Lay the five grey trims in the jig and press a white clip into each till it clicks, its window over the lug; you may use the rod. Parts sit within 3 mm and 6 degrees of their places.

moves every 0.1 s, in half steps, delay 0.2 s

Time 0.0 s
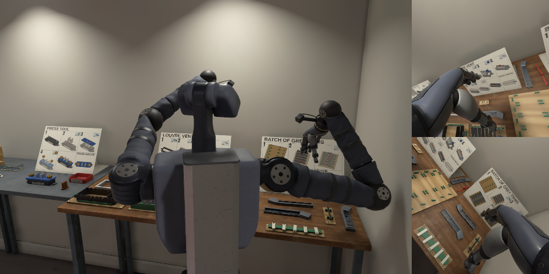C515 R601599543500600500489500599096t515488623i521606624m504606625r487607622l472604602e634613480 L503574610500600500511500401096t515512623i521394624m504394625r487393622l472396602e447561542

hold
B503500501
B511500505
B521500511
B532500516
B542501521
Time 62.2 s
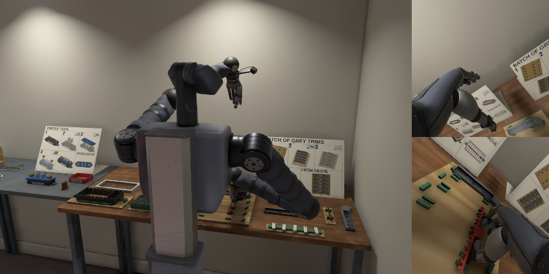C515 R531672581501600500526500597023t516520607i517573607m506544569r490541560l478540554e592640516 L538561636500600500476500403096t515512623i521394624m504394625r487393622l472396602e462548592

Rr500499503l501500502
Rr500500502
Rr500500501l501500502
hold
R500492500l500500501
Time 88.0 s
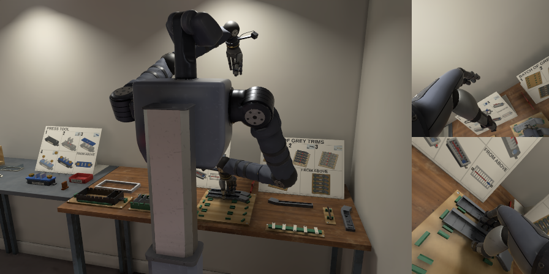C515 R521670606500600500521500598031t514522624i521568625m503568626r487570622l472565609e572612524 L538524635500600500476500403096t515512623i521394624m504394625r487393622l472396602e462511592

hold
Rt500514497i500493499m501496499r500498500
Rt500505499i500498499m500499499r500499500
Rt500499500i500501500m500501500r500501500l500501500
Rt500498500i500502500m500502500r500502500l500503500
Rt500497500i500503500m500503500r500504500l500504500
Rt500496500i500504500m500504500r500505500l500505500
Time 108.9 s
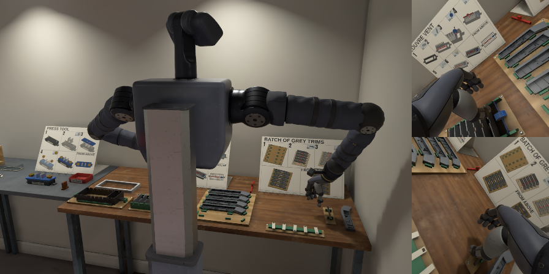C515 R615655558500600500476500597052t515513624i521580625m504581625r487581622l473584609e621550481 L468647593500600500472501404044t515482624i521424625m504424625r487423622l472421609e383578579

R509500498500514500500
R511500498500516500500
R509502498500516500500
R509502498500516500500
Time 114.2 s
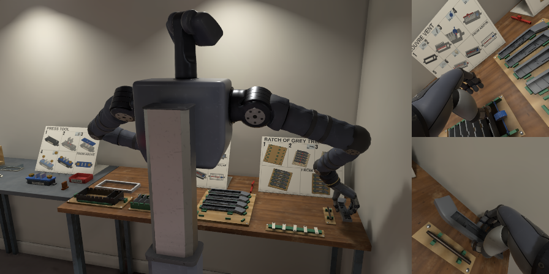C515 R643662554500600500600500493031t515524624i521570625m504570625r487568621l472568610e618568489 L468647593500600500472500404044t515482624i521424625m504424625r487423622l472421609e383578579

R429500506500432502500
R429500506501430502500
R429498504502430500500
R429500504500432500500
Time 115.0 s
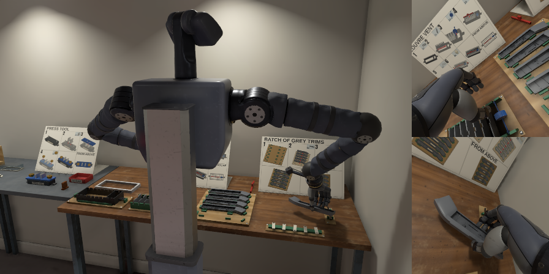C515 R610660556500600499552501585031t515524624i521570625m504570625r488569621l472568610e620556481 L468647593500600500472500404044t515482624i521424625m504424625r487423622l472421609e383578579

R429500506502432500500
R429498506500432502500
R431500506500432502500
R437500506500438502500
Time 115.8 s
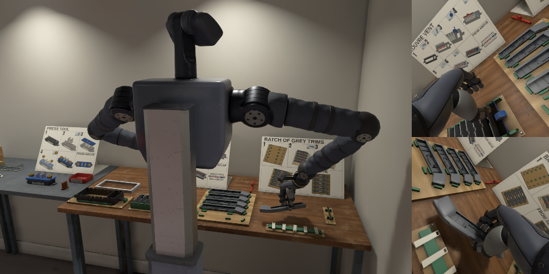C515 R583660558500600499465501594031t514524624i521570625m504570625r488569622l472568610e621557485 L468647593500600501472500404044t515482624i521424625m504424625r487423622l472421609e383578579

R454500503500454500500e504480571
R461502501498460500500t501515497m500496499
R465500502500464498500
R461500501500462500500
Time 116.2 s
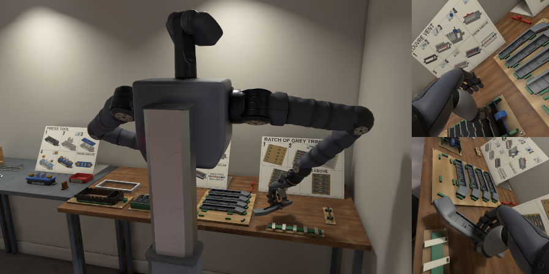C515 R572660559499600500432500574031t514524624i521570625m504570625r488569622l472568610e622553501 L468647593500600501472501404044t515482624i521424625m504424625r487423622l472421609e383578579

R452498501500456502500
R440498502500444502500
R431500506500434500500
R428500508500430500500
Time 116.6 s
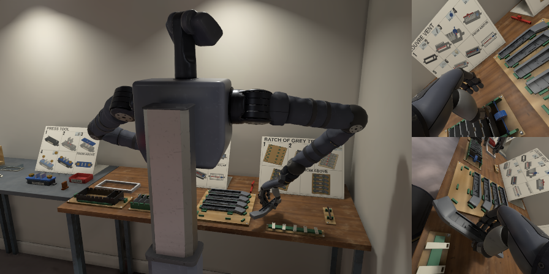C515 R565660560500600500416500554031t514524624i521570625m504570625r488569622l472568610e621556505 L468647593500600500472500404044t515482624i521424625m504424625r487423622l472421609e383578579

R428498508500430500500
R429498506500432500500
R429500504500432500500e460518589
R429500504500432500500
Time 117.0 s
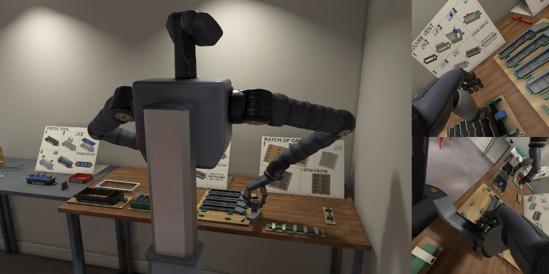C515 R548660561500600500400500500031t514524624i521570625m504570625r488569622l472568610e615563523 L468647593500600500472500404044t515482624i521424625m504424625r487423622l472421609e383578579

R429500506500432500500t502516496i500491498
R428498508500432500500
R429498506500432500500e426516587
R429500506500432500500e416512587
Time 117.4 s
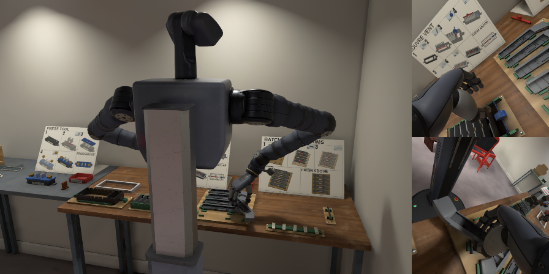C515 R534660562500600500410500457031t514524624i521570625m504570625r488569622l472568610e606566538 L468647593500600501472500404044t515482624i521424625m504424625r487423622l472421609e383578579

R429502506500432500500e407514581
R429506504500432500500e401518571
R439514504500440500500e405520555
R454528503500456500500
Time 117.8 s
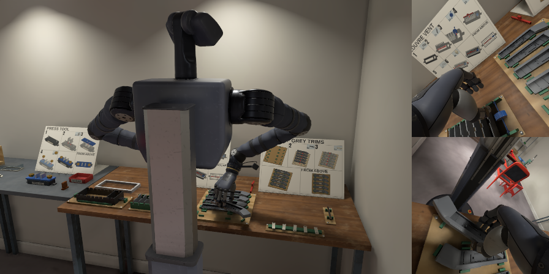C515 R519660563500600500442500418031t515524624i522570625m504570625r488569622l472568610e589570555 L468647593500600501472501404044t515482624i521424625m504424625r487423622l472421609e383578579

R473528502500474500500
R490514500
R499502498500498500500
hold
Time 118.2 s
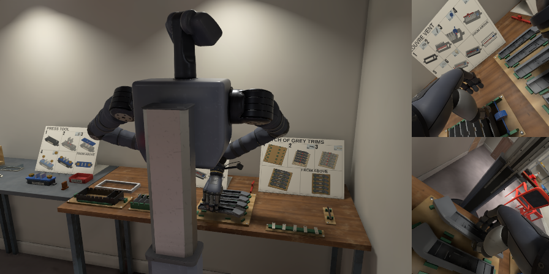C515 R508665564499600500474500403031t515524624i522570625m504570625r488569622l472568610e572575564 L468647593500600500472500404044t515482624i521424625m504424625r487423622l472421609e383578579

R500500500
R500506502500496500500
R501518502500490498500
R502524500500490498500
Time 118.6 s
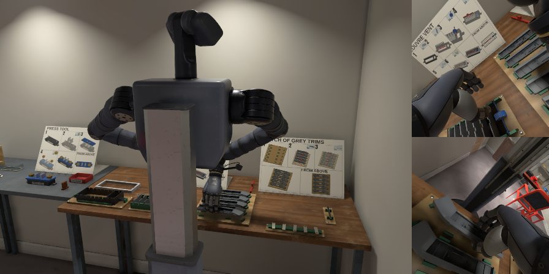C515 R509665564500600500474500403031t515524624i522570625m504570625r488569622l472568610e572575564 L468647593500600500472500404044t515482624i521424625m504424625r487423622l472421609e383578579

R502524500500494500500
R502518500
R500510500
hold
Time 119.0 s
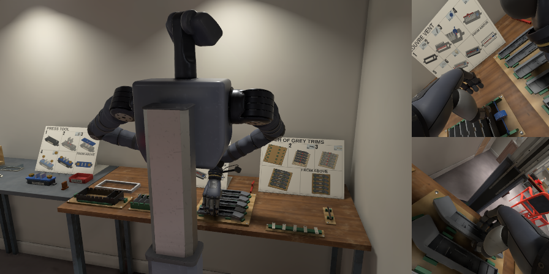C515 R509670564500600500480500402031t515524624i522570625m504570625r488569622l472568610e569577564 L468647593500600500472500404044t515482624i521424625m504424625r487423622l472421609e383578579

hold
Rt501512498i500493499
Rt500504500i500498500m500499500r500499500
Rt500499500i500501500m500501500r500501500l500501500
Rt500498500i500502500m500502500r500503500l500503500
Rt500497500i500503500m500504500r500504500l500504500
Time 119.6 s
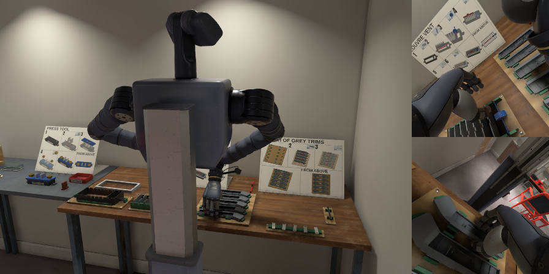C515 R509671564500600500480500402032t515523625i522571626m504570625r488569622l472568610e568578564 L468647593500600500472500404044t515482624i521424625m504424625r487423622l472421609e383578579

Rt500496500i500504500m500504500r500505500l500505500
Rt500494500i500505500r500505500l500509500
Rt500494500i499504500m500502500
Ri499503499
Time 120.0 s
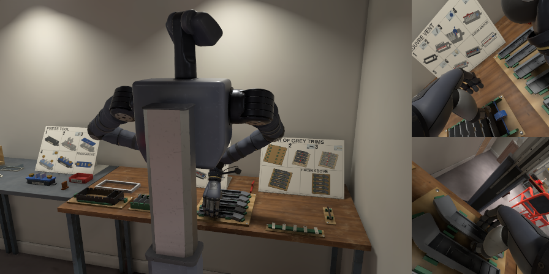C515 R509671564500600500480500402039t515520624i522574626m504575625r488574622l472573610e568578564 L468647593500600500472500404044t515482624i521424625m504424625r487423622l472421609e383578579

hold
R500496500i499500500
R500476500i500499500
R500452500t500501500e516466510
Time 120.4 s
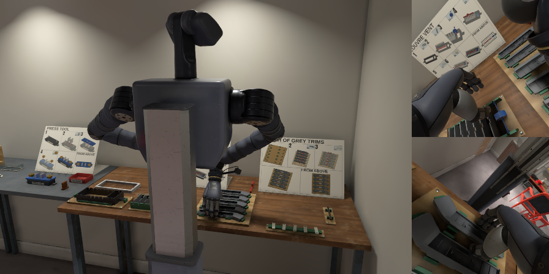C515 R509671564500600500480500402046t515516624i521578625m504576625r488576622l472579610e568578564 L468647593500600500472500404044t515482624i521424625m504424625r487423622l472421609e383578579

R502432500e520454513
R502424500t500502500e522452509
R500432500
R500450500
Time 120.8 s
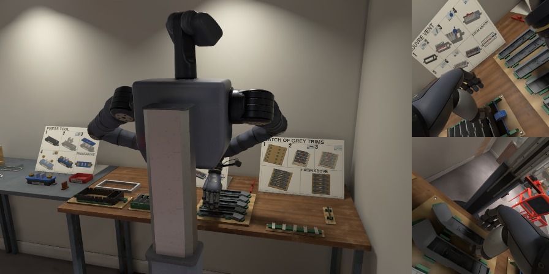C515 R509660564500600500480500402045t515516624i521577625m504576625r488576622l472579610e571572565 L468647593500600500472500404044t515482624i521424625m504424625r487423622l472421609e383578579

R500472500
hold
hold
hold
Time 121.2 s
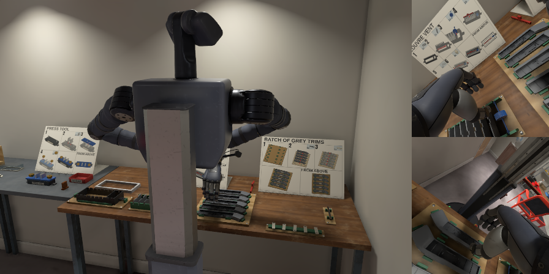C515 R509651564500600500480500402044t515517625i521577625m504576625r488576622l472579610e575566566 L468647593500600500472500404044t515482624i521424625m504424625r487423622l472421609e383578579

Rt500499500i500501501
Rt500493501i499508502m500491497r500495498l500498499
Rt500483501i497518501m501475480r500480487l503484496
Rt500475499i495524498m502469459r502465465l506465482
Rt500478498i496520497m502480460r502472456l506463461
Rm501492475r502486460l504479456
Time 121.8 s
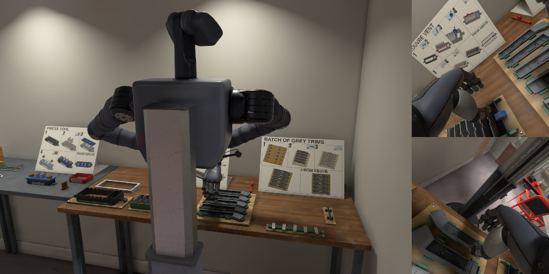C515 R509651564500600500480500402050t515510626i520586627m504564619r488568618l473574609e574566566 L468647593500600500472500404044t515482624i521424625m504424625r487423622l472421609e383578579

Ri499504499m500499489l501495471
Rm500499494r500500492l500501489
Rm500500496r500500498l500501497
R516502493t500512501i500492502
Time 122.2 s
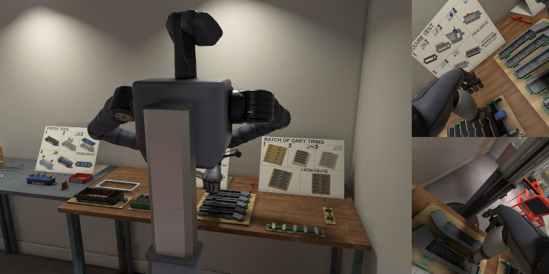C515 R509651564500600500480500402071t515489623i516606624m506543579r490540568l479538563e574566566 L468647593500600500472500404044t515482624i521424625m504424625r487423622l472421609e383578579

R545504482t500516501i500488502
R581508470500502500500t500515501i500488501e566486466
R610512462t500512500i500488500e583480452
R623512457500502500500t500507500i500489500e591480437
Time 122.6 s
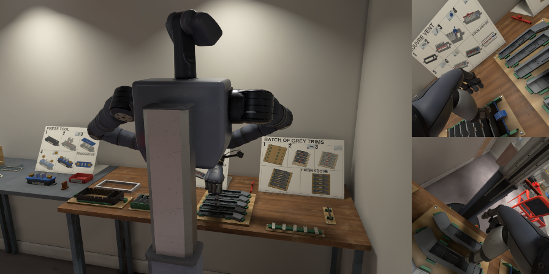C515 R513651562500600500480500402057t515498624i516598626m506543575r490540567l478539560e578566564 L468647593500600500472500404044t515482624i521424625m504424625r487423622l472421609e383578579

R626512454t500503500i499500500e589482427
R626512454500502500500t500507500i500496500m500500499r500500499l500500499e582480421
R626514454t500502500i500497500e575476417
R626514454i500497500e568490405
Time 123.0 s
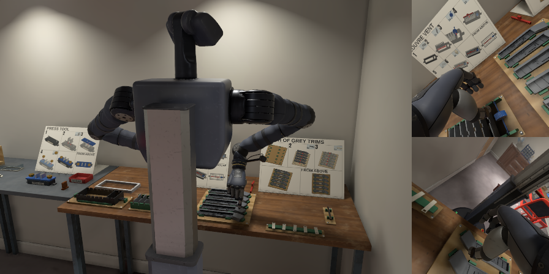C515 R538654554500600500479500402040t515509624i515586626m506543575r490540567l478539560e597561551 L468647593500600500472500404044t515482624i521424625m504424625r487423622l472421609e383578579

R626514454499502498500t499500500i500499500e561496397
R626514454t500508500i500493500m500500499r500500499l501500499e550490403
R626512456500502500500t500499500i500498500m500500501r500500501l501500500e541486405
R619516456500502500500t501504500i500495500m500501500r500501500e529496414
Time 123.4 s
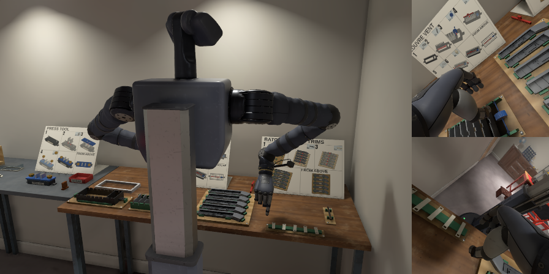C515 R565657544500600500478500403036t515512624i515584626m506543574r490540566l478539559e612558531 L468647593500600500472500404044t515482624i521424625m504424625r487423622l472421609e383578579

R610524460t500496500i500502500m500500501r500500501 L498500500
R585532469
R552542481
R522536493
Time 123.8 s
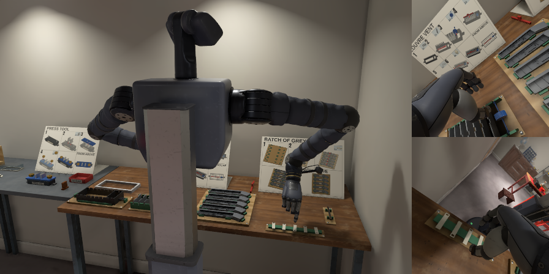C515 R593661534499600500476500403032t515514625i515580626m506543574r490540566l479539559e619557511 L468647593500600501472501404044t515482624i521424625m504424625r487423622l472421609e383578579

R506518499
R500504500500502498500
hold
hold
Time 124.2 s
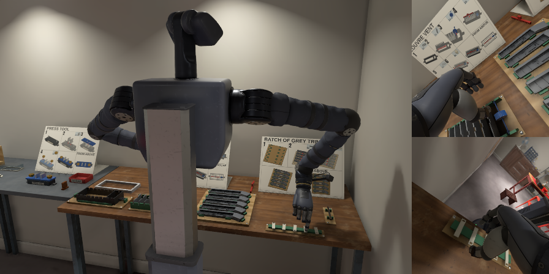C515 R598667532499600500476500403035t515512625i515581626m506543574r490540566l479539559e619559512 L468647593500600500472500404044t515482624i521424625m504424625r487423622l472421609e383578579

R498510500
R498522500
R498524500
R500520500
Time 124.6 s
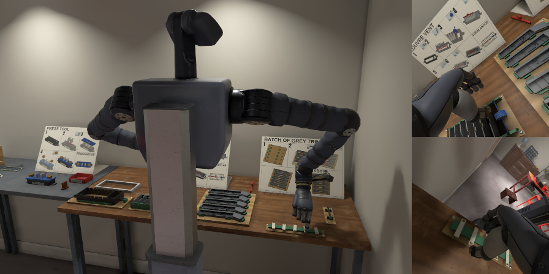C515 R598669532500600500475500403035t515512625i515581626m506543574r490540566l479539559e618561513 L468647593500600501472501404044t515482624i521424625m504424625r487423622l472421609e383578579

R500512500
R500504500
hold
hold
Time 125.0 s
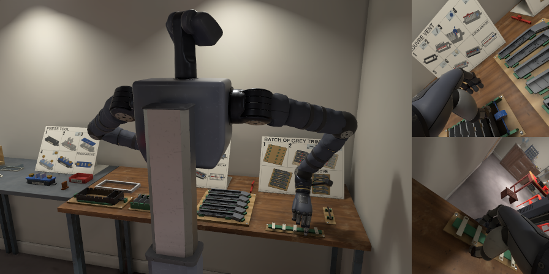C515 R598673532500600500475500403035t515512625i515581626m506543574r490540566l479539559e618562514 L468647593500600500472500404044t515482624i521424625m504424625r487423622l472421609e383578579

Rt500506500i500495500
hold
Ri500495500
Rt500503499i500497499m500500499r500500499
Ri500497499m500500498r500501498l500500499
